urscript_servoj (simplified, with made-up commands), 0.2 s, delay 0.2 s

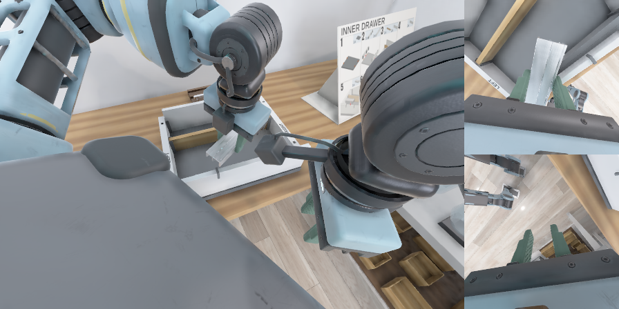R joints 127 9 -78 117 103 -99 -13, 329 18 170, 0 0 -100, 84 54 0, 32. L joints 145 50 -103 131 -78 94 -99, 388 232 148, 5 18 -98, 6 -98 -17, 39. Torso joints 367. Base. Head 41 52. Camera 185 50 442, 47 41 -78, 66 -75 0
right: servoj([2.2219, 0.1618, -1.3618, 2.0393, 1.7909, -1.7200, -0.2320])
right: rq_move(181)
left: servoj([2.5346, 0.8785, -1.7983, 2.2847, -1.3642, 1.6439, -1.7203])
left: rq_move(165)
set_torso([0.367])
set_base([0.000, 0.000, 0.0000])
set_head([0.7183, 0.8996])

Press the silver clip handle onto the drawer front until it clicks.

right: servoj([2.2204, 0.1623, -1.3629, 2.0402, 1.7897, -1.7189, -0.2318])
left: servoj([2.5086, 0.7557, -1.7765, 2.2951, -1.3576, 1.6293, -1.8974])
left: rq_move(255)
